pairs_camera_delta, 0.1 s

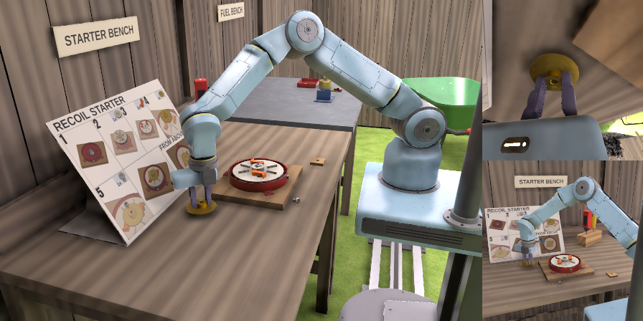R -86 96 959, 3 91 41, 91 -19 36, 25. Base. Camera 1351, -3 -91 -41

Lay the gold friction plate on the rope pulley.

position x=+4 y=-25 z=-6 grip=-25 | base forward=+0 left=+0 turn_left=+0.0
